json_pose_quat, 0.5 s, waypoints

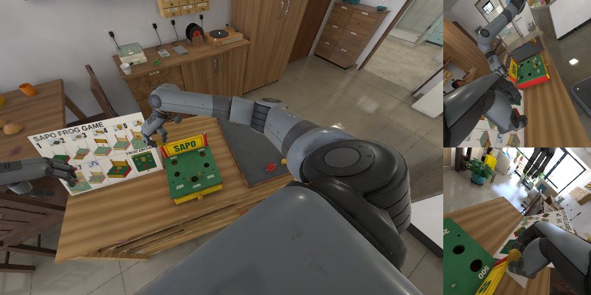R 614 -43 1052, 1 -1 -100, 10 100 -1, 22, tips 16 25 124, 25 65 125, 6 62 124, -13 40 64. L 515 256 1157, -2 0 -100, -17 98 0, 35, tips 17 -21 123, 26 -72 125, 6 -73 124, -15 -73 121. Base. Head -33 54. Camera 112 -40 1596, 49 -32 -81, -55 -84 0
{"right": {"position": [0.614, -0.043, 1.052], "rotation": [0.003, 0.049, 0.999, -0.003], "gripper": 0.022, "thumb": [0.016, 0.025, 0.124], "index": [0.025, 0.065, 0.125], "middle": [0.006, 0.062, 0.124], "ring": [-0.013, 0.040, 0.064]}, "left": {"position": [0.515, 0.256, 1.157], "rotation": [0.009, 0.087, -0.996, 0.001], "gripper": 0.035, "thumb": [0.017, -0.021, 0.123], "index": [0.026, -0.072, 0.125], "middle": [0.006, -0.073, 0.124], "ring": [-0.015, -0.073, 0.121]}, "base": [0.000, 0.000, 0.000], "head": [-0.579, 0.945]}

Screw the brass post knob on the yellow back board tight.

{"right": {"position": [0.613, -0.041, 1.052], "rotation": [-0.001, 0.515, 0.857, 0.003], "gripper": 0.007, "thumb": [0.019, 0.037, 0.120], "index": [0.024, 0.058, 0.123], "middle": [0.006, 0.056, 0.122], "ring": [-0.013, 0.040, 0.059]}, "left": {"ring": [-0.015, -0.072, 0.121]}, "head": [-0.578, 0.945]}
